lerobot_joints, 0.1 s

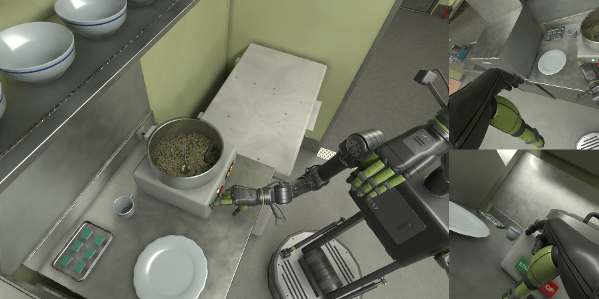R joints 3 13 -9 123 -28 -52 37, 528 -259 79, 69 -19 -70, 66 -21 72, 80, tips 16 -23 119, 18 102 122, 6 43 75, -10 40 66, -21 39 60. L joints 157 6 -85 73 117 -106 72, 290 -39 533, 0 0 -100, -100 0 0, 96, tips 15 12 123, 21 -106 124, 4 -106 125, -13 -107 122, -28 -104 102. Torso joints 443. Camera 733 126 1030, -26 -53 -80, -93 37 6
{"right_j1.pos": 3.3, "right_j2.pos": 12.8, "right_j3.pos": -8.9, "right_j4.pos": 123.3, "right_j5.pos": -28.5, "right_j6.pos": -51.7, "right_j7.pos": 36.8, "right_grip.pos": 83, "right_thumb_x.pos": 15.7, "right_thumb_y.pos": -22.7, "right_thumb_z.pos": 118.7, "right_index_x.pos": 17.9, "right_index_y.pos": 101.6, "right_index_z.pos": 122.5, "right_middle_x.pos": 6.4, "right_middle_y.pos": 43.2, "right_middle_z.pos": 74.6, "right_ring_x.pos": -10.0, "right_ring_y.pos": 40.1, "right_ring_z.pos": 66.3, "right_little_x.pos": -21.3, "right_little_y.pos": 39.3, "right_little_z.pos": 59.7, "left_j1.pos": 157.3, "left_j2.pos": 6.3, "left_j3.pos": -84.8, "left_j4.pos": 73.0, "left_j5.pos": 117.3, "left_j6.pos": -106.0, "left_j7.pos": 72.1, "left_grip.pos": 100, "left_thumb_x.pos": 15.0, "left_thumb_y.pos": 12.0, "left_thumb_z.pos": 123.1, "left_index_x.pos": 21.1, "left_index_y.pos": -105.6, "left_index_z.pos": 124.2, "left_middle_x.pos": 4.0, "left_middle_y.pos": -106.2, "left_middle_z.pos": 125.3, "left_ring_x.pos": -12.5, "left_ring_y.pos": -106.9, "left_ring_z.pos": 121.5, "left_little_x.pos": -28.1, "left_little_y.pos": -104.4, "left_little_z.pos": 102.2, "t1.pos": 442.9}

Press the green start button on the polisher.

{"right_j1.pos": 11.1, "right_j2.pos": 12.5, "right_j3.pos": -13.0, "right_j4.pos": 124.0, "right_j5.pos": -28.7, "right_j6.pos": -60.4, "right_j7.pos": 35.5, "right_grip.pos": 89, "right_thumb_x.pos": 14.7, "right_thumb_y.pos": -12.7, "right_thumb_z.pos": 122.7, "right_index_x.pos": 12.9, "right_index_y.pos": 130.6, "right_index_z.pos": 108.5, "right_middle_x.pos": 6.3, "right_middle_y.pos": 43.2, "right_middle_z.pos": 74.7, "right_ring_x.pos": -10.0, "right_ring_y.pos": 40.1, "right_ring_z.pos": 66.8, "right_little_x.pos": -21.0, "right_little_y.pos": 39.3, "right_little_z.pos": 59.9, "left_j1.pos": 157.5, "left_j2.pos": 6.4, "left_j3.pos": -84.7, "left_j4.pos": 73.2, "left_j5.pos": 117.5, "left_j6.pos": -106.1, "left_j7.pos": 72.3, "left_grip.pos": 100, "left_thumb_x.pos": 15.0, "left_thumb_y.pos": 12.0, "left_thumb_z.pos": 123.1, "left_index_x.pos": 21.1, "left_index_y.pos": -105.6, "left_index_z.pos": 124.2, "left_middle_x.pos": 4.0, "left_middle_y.pos": -106.2, "left_middle_z.pos": 125.3, "left_ring_x.pos": -12.5, "left_ring_y.pos": -106.9, "left_ring_z.pos": 121.5, "left_little_x.pos": -28.1, "left_little_y.pos": -104.4, "left_little_z.pos": 102.2, "t1.pos": 443.0}
